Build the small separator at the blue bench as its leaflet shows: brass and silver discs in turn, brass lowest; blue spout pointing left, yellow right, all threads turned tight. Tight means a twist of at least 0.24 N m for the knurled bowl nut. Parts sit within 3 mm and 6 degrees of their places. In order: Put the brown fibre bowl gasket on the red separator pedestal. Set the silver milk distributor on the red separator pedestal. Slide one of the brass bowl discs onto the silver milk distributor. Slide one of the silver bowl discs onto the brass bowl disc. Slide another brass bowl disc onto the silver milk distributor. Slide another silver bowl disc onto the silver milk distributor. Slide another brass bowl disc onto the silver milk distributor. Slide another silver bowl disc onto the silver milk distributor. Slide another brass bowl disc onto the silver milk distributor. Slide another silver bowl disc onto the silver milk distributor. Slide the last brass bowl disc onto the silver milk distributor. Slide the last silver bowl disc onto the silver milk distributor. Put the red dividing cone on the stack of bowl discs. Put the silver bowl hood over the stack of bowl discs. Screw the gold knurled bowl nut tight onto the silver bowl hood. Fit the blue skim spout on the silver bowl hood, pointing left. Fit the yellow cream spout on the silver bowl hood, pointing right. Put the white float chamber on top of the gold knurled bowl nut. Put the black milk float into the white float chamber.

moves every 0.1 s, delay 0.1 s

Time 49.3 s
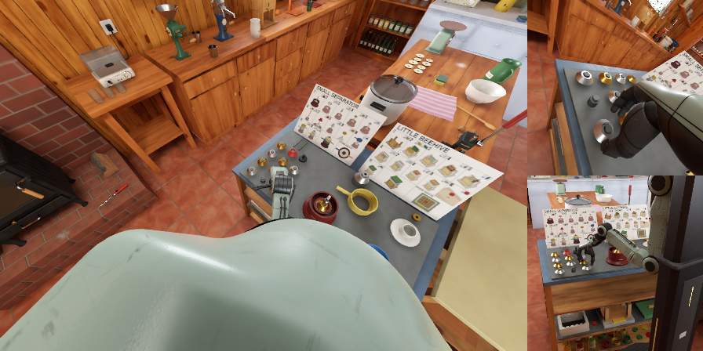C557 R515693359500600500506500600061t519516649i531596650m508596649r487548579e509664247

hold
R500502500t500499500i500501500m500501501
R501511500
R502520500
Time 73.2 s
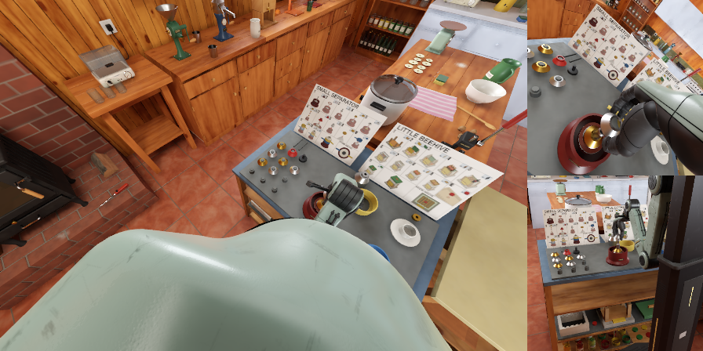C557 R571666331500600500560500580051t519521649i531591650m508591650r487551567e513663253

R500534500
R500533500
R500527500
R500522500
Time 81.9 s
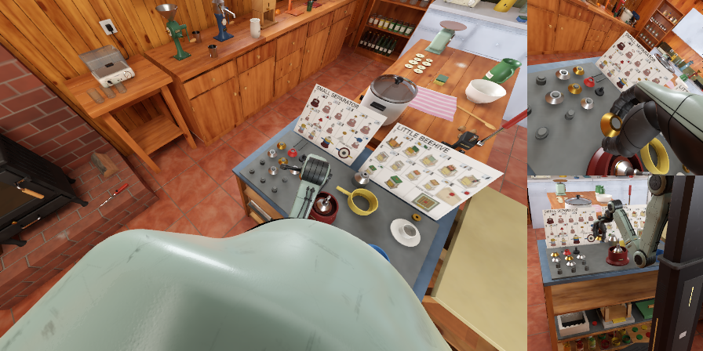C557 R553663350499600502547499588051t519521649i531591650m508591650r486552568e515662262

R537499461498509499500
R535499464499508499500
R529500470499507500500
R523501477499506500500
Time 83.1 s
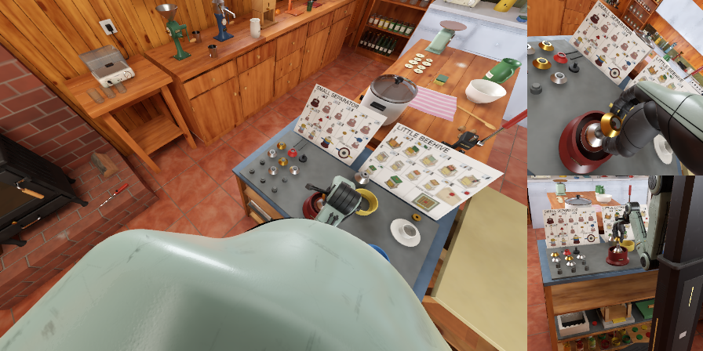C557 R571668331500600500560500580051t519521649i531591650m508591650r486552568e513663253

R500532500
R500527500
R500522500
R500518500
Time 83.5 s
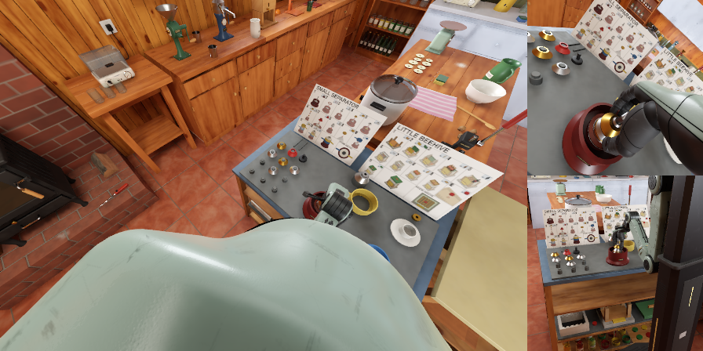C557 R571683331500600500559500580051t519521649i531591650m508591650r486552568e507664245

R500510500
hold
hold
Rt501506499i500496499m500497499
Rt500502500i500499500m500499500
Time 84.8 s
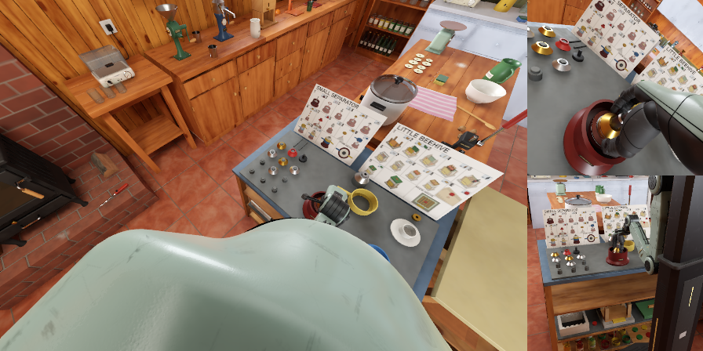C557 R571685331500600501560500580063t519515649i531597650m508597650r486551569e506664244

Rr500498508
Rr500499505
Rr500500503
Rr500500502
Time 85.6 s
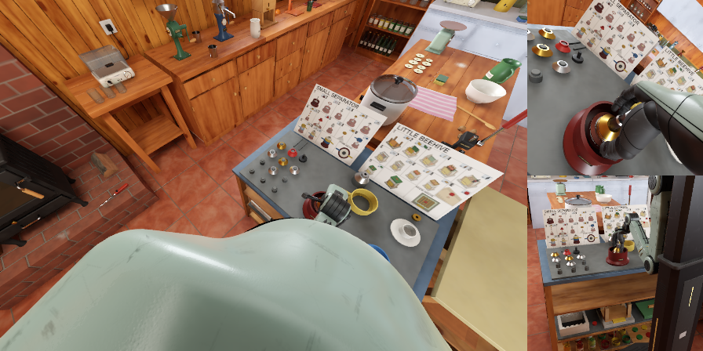C557 R571680331500600501560499580069t519512649i531600650m508600650r487548580e507664246

R492458509500498501500
R483462519500496501500
R474470528499494500500
R468480533499492500500
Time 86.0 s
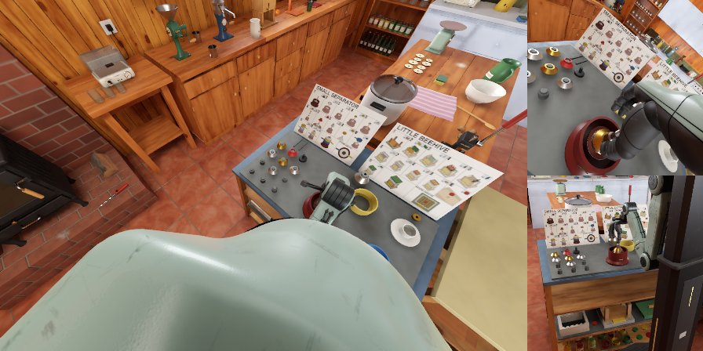C557 R565665337500600501556499583069t519512649i531600650m508600650r487548580e513663253

R465489536500491501500
R464495537500491501500
R464499538500491500500
R464502538501491500500
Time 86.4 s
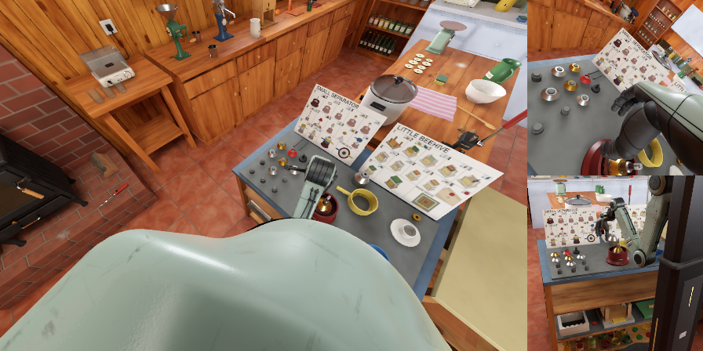C557 R548661355501600500543500590069t519512649i531600650m508600650r487548580e516662267

R464504538501492501500
R464507537501492501500
R465511537501491501500
R466516535500491501500
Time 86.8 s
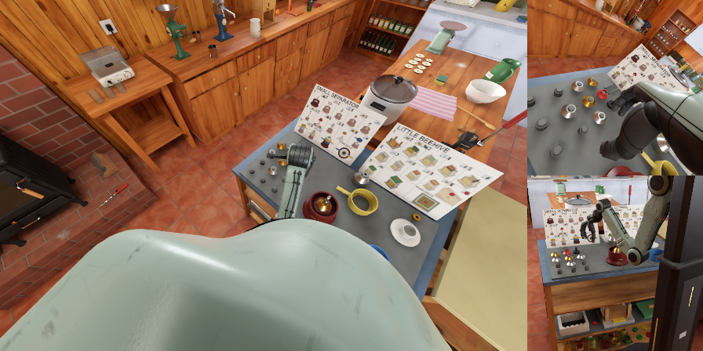C557 R531664371500600500531500595069t519512649i531600650m508600650r487548580e514660275

R468521534501492500500
R471529531501493500500
R475535527501494501500
R481541520501495501500
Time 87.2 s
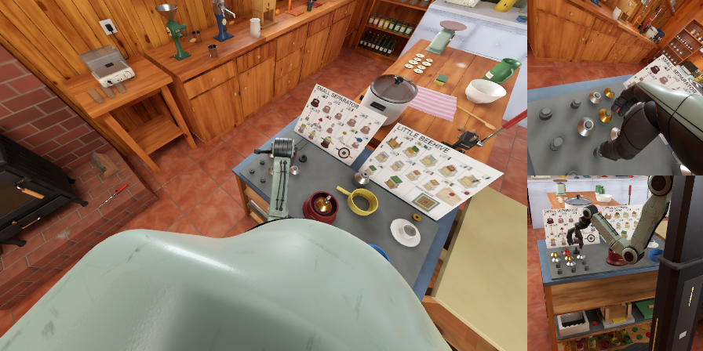C557 R518676385500600499520501598069t519512649i531600650m508600650r487548580e511659279

R488544513
R494540506502499500500
R498530502502499500500
R500516500
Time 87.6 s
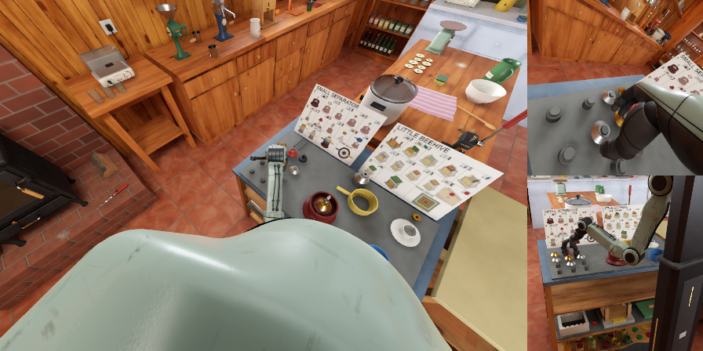C557 R514692389501600499517500599069t519512649i531600650m508600650r487548580e510660276

R501506499
hold
R500501500
R500502500t500502500i500498500m500498500
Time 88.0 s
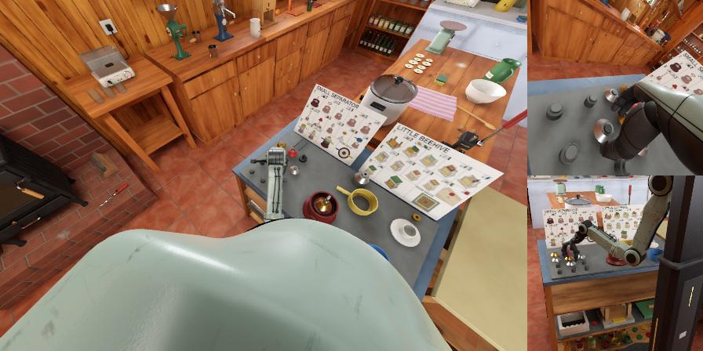C557 R515693389500600500517500599069t519512649i531600650m508600650r487548580e510660275

R501511500i500499500m500499500
R502520501t501506500i500497500m500497500r500500498
R502523501t500502500r500501500
R501521500t500503500r500500499
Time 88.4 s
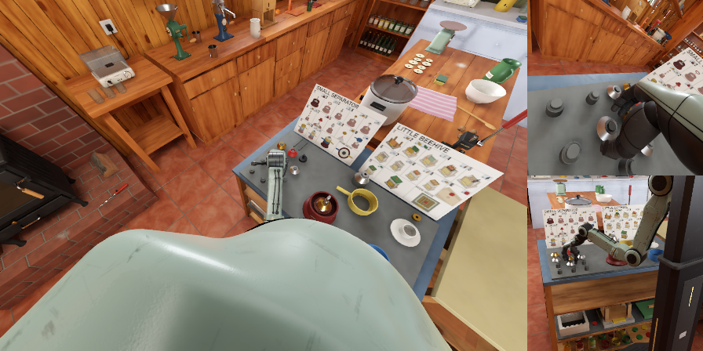C557 R515701389500600500517500599062t520516649i531598650m508598650r487548579e510660274

R500513499t500499500r500500501
hold
hold
hold
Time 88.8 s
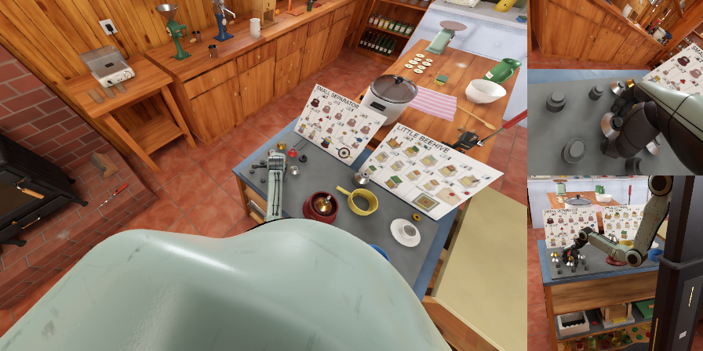C557 R515704389500600500517500598063t519515649i531597650m508597650r487548579e510660273

Rt500502500i500498500m500498500
Rt500505500i500495500m500495500
Ri500495500m500495500
Rt500504500i500495500m500495500
Rt500504500i500495500m500495500
Rt500499500i500495500m500495500
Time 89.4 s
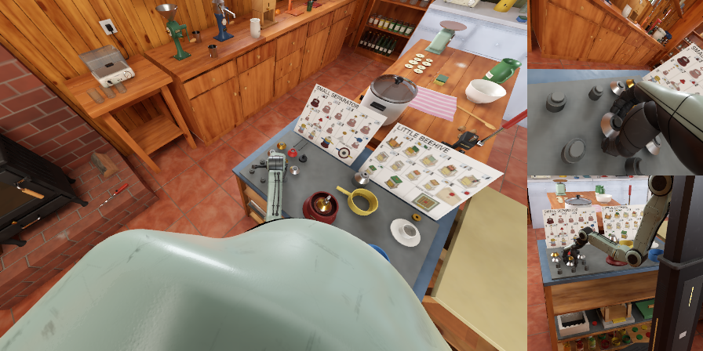C557 R515704389500600500517500599052t520519649i531591650m508591650r487548579e510660273

Rt500502500i500499500m500499500
Rt500507499i499498499m500499499r500500498
R500498500t501511499i499498499m500498499r500500496
R500489500
R501476500i500495500m500495499r500500496
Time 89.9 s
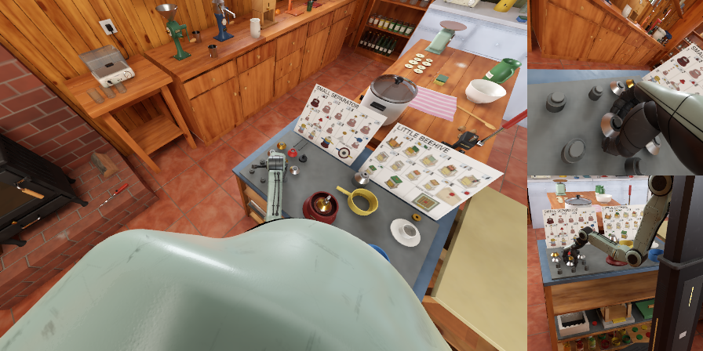C557 R515702389500600500517500598051t520521649i531591650m508591650r487548576e510660273

R504464497500501500500r500500497
R507456492500502500500r500500497
R513455486500503500500t500509499r500501497
R519458480499504500500
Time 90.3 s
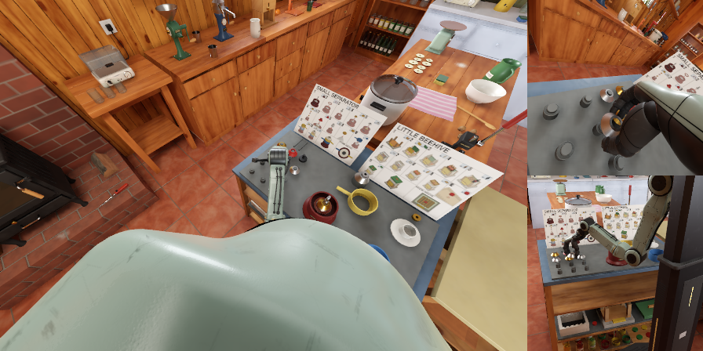C557 R517687386500600501519499598051t520520649i531591650m508590650r487549573e511660274

R525464475499506500500r500501497
R529469471499507500500
R531475467499508500500r500501497
R533480465499508500500
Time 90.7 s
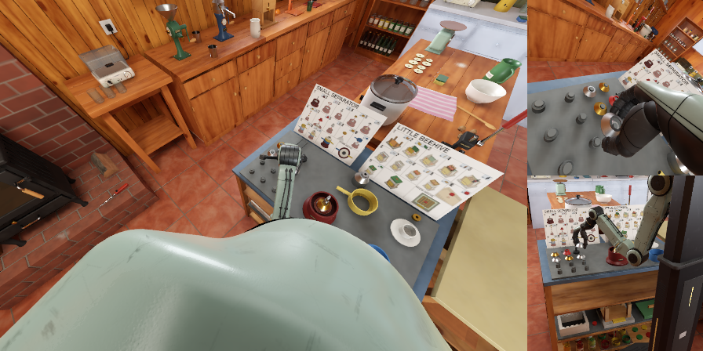C557 R530670373500600501530499595051t520521649i531590650m508590650r487550569e513661271

R534484464499508500500
R535487464499508500500r500501499
R536491463499509500500
R536493462498509500500
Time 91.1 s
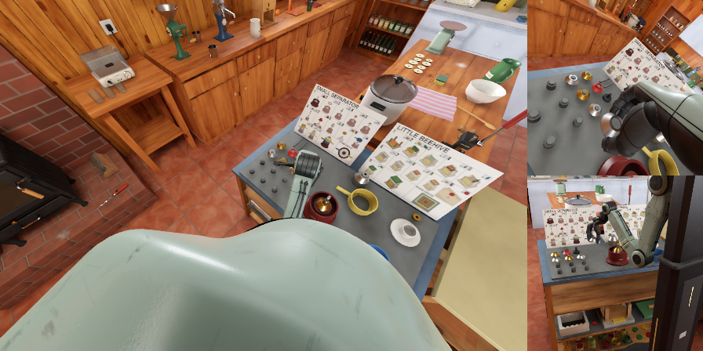C557 R544665359500600502540499592051t520521649i531590650m508590650r486551568e515662266

R536495462498509500500
R536496463499509499500
R535498464499508499500
R532498466499508500500
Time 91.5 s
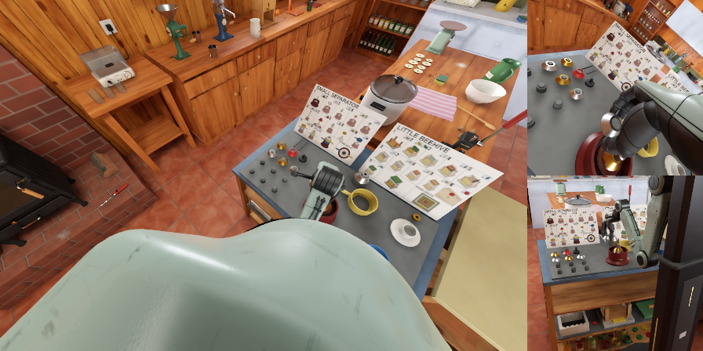C557 R562662341500600501553499585051t520521649i531590650m508590650r486551567e516663258

R527499471499507500500
R521500478499505499500
R511501488499503499500
hold
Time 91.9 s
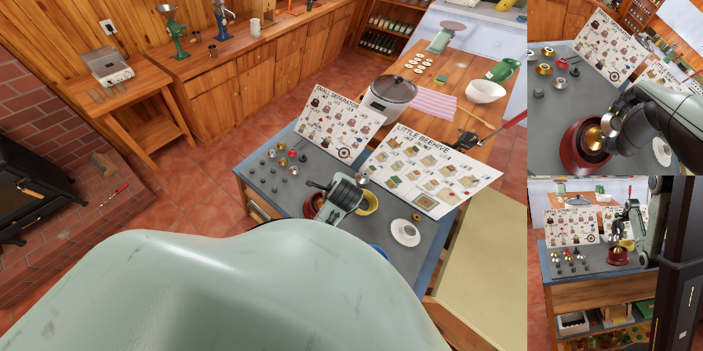C557 R570662331500600501559500581051t519521649i531590650m508590650r486551567e515663256

R500500500
hold
R500501500
R501509500
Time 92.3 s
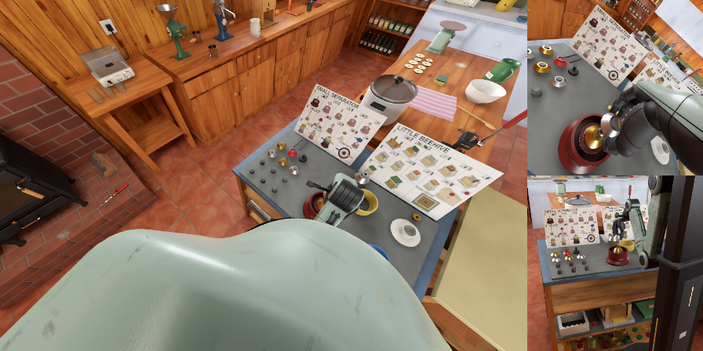C557 R570663331500600500560500580051t519521649i531590650m508590650r486551567e515663255

R501519500
R500529500
R500534500500500500500
R500531500
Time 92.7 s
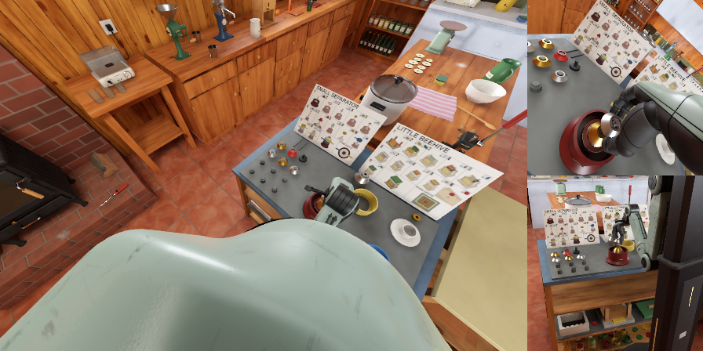C557 R571674331500600500559501580051t519521649i531590650m508590650r486551567e510664249

R500526500
R500521500
R500517500
R500510500
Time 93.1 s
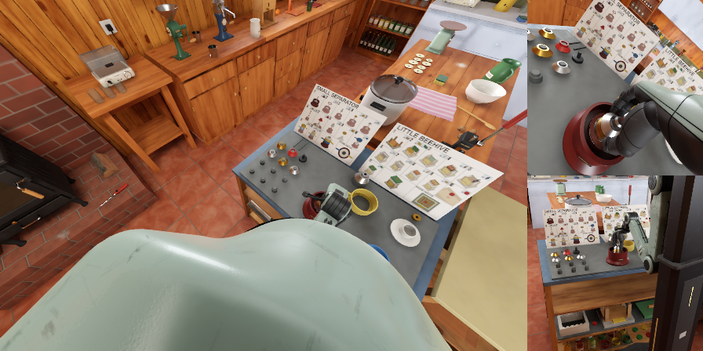C557 R571684331500600500559501580051t519521649i531590650m508590650r486551567e507664245

hold
hold
hold
Rt501507499i499496499m500497499
Rt500502500i500499500m500499500
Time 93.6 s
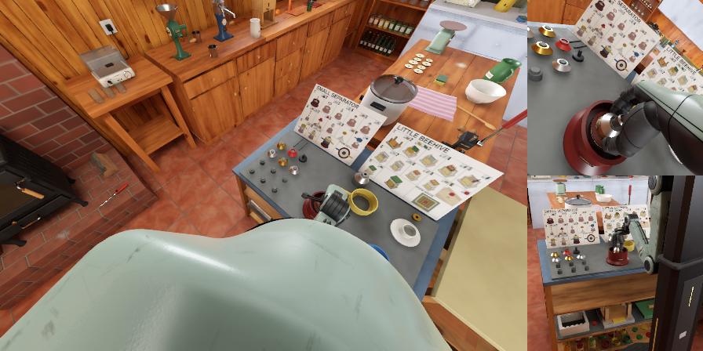C557 R571685331500600500560500580051t519521649i531590650m508590650r486551567e506664245

Rt500499500i500501500m500501500
hold
Rt500499500i500501500m500501500
Rt500499500i500501500m500501500
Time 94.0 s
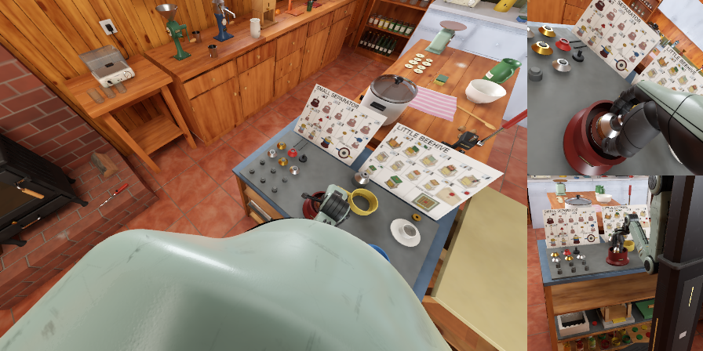C557 R571685331500600500560500580054t519519649i531592650m508592650r486551567e506664245

Rt500497500i500503500m500503500
Rt500494500i500507500m500507500r500499503
Rt500493500i500508500m500508500r500498507
Rt500496500r500497508
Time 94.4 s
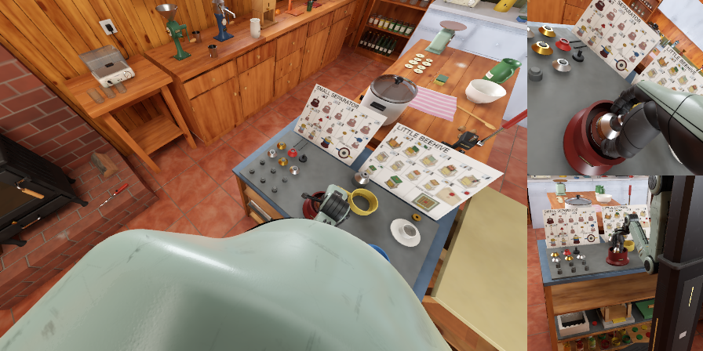C557 R571685331500600500560500580065t519514649i531598650m508598650r487550570e506664245

Rr500498508
Rr500499505
Rr500500504
hold
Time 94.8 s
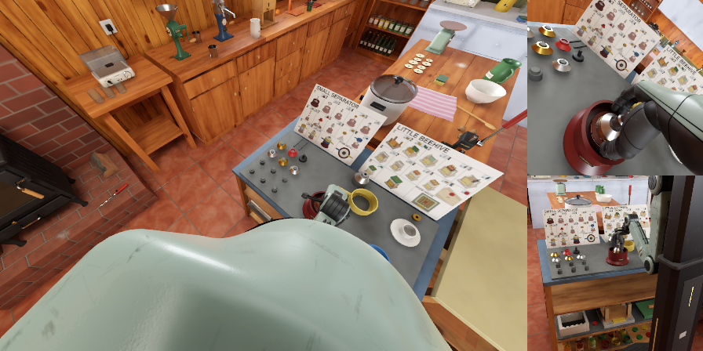C557 R571685331500600500560500580069t519512649i531600650m508600650r487548578e506664245

R500497500
R500487500
R499476500
R497464505500499500500
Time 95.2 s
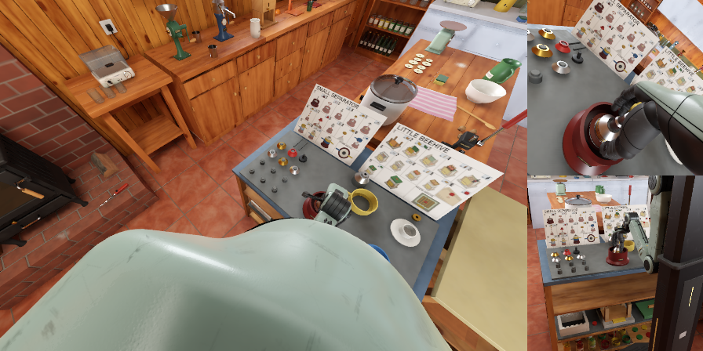C557 R571679331500600500560500580069t519512649i531601650m508600650r487548580e508664247

R493457513500497500500
R487462525499495501500
R480472536499493501500
R476482543500492500500
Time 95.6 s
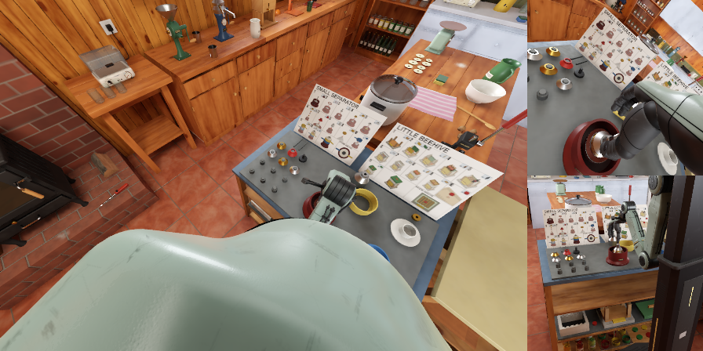C557 R565663341500600500554500584069t519512649i531601650m508601650r487548580e517663260

R475490545500491500500
R474496546500490501500
R474500546501491501500
R474502546501491500500
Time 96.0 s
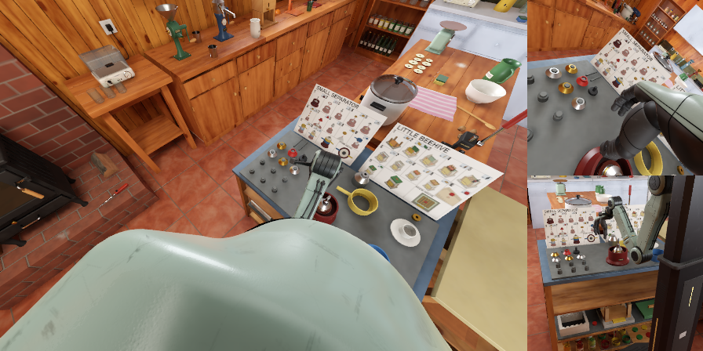C557 R553661362500600499542501591069t519512649i531601650m508601650r487548580e520660273

R474504546501491500500
R475507546501491501500
R475510546501490501500
R476515544502491500500
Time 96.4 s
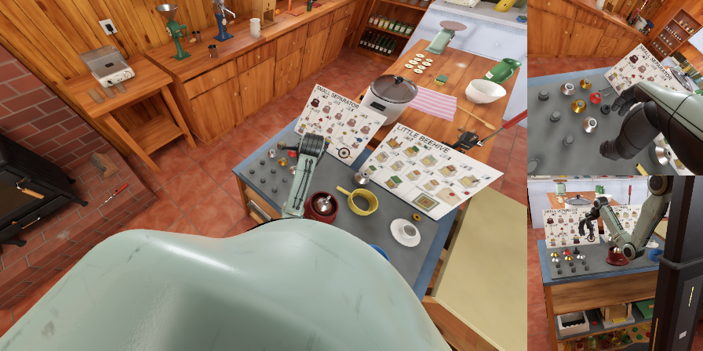C557 R542664382500600499528501596069t519512649i531601650m508601650r487548580e519656285

R477521542502492500500
R478528538501492500500
R481534534502493500500
R486541526502495501500
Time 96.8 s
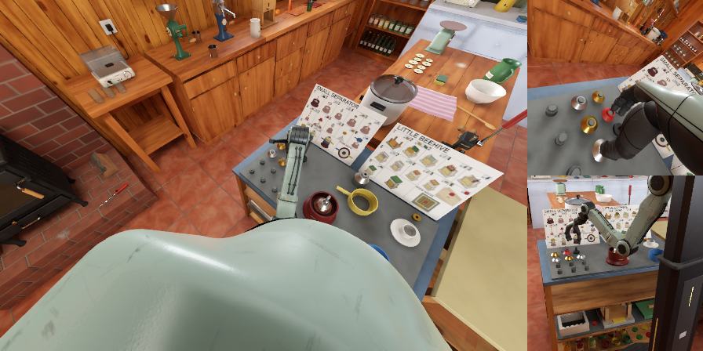C557 R532675399501600499516501599069t519512649i531601650m508601650r487548580e517653292

R491544517502497501500
R495540509502498500500
R498531503
R500517500
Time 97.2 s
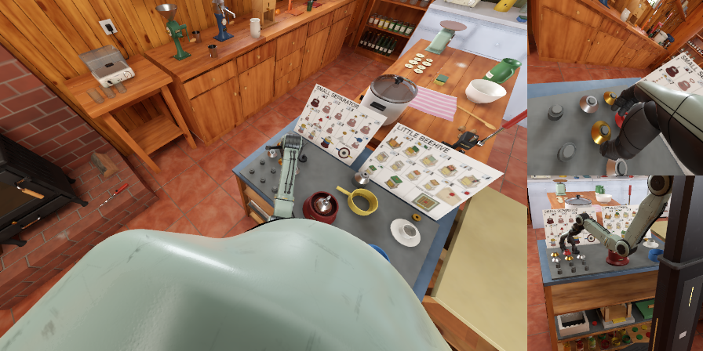C557 R529692404500600500513500599069t519512649i531601650m508601650r487548580e516654291

R501506499
hold
hold
R502511500t500502500i500499500m500498500
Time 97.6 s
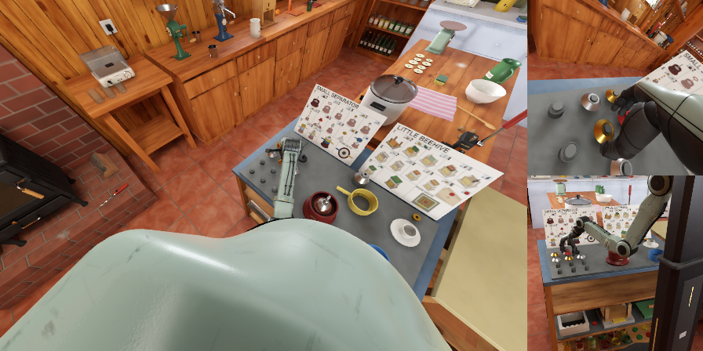C557 R529693404500600500513500599069t519512649i531601650m508601650r487548580e516654290

R502521500t500501500i499500500m500499500
R501524500t500505500i499498500m500498500r500500499
R501521500t500501500i500499500r500500501
R500512500i500500499r500500501
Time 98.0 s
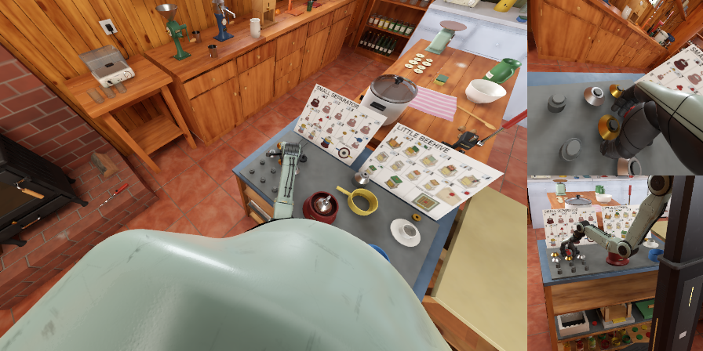C557 R530703404500600500513500599065t519515649i530599650m508599650r487548579e516655289

R500503500t500504500i500498500m500497500r500500499
Rt500501500i500499500m500499500r500500499
R500500500t500501500
Rt500501500i500499500m500498500r500500501
Rt500504500i500495500m500495500
hold
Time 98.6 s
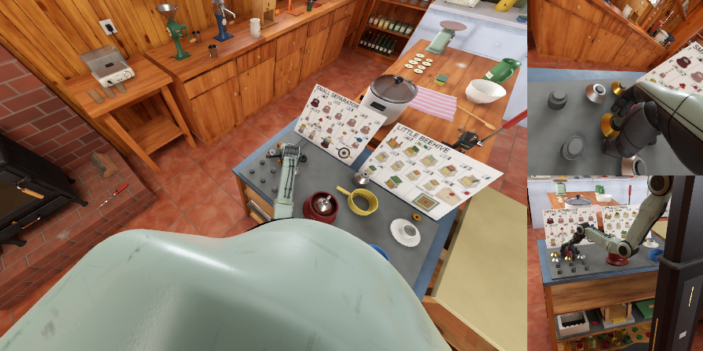C557 R530704404500600500513500599061t519517649i531598650m508596650r487548579e516655289

Rt500504500i500495500m500495500
Rt500504500i500495500m500495500
Rt500499500i500495500m500499500
Ri500499500m500499500
Rt500504499i500499499m500498499r500500499
